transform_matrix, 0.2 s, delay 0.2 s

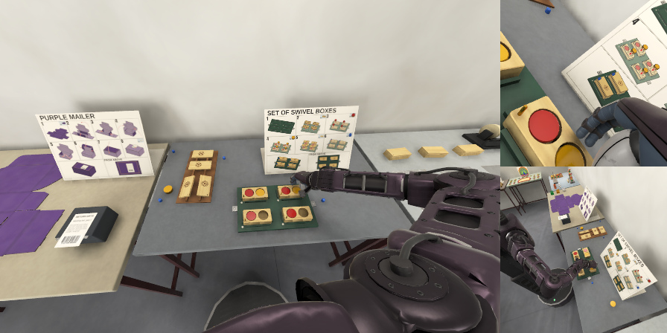R 428 -347 52, 0 -1 -100, 100 0 0, 46, tips 13 10 104, 20 69 105, 5 68 105, -8 34 55, -18 33 50. Base. Camera 124 -29 645, 62 -22 -76, -33 -94 0
matrix: 0.003 1.000 0.000 0.428 1.000 -0.003 -0.011 -0.347 -0.011 0.000 -1.000 0.052; gripper: 0.046; thumb: 0.013 0.010 0.104; index: 0.020 0.069 0.105; middle: 0.005 0.068 0.105; ring: -0.008 0.034 0.055; little: -0.018 0.033 0.050
base: 0.000 0.000 0.000

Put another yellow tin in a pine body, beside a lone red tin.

matrix: 0.110 0.994 -0.001 0.420 0.994 -0.110 -0.011 -0.389 -0.011 0.001 -1.000 0.097; gripper: 0.051; thumb: 0.013 0.008 0.104; index: 0.020 0.071 0.105; middle: 0.005 0.071 0.105
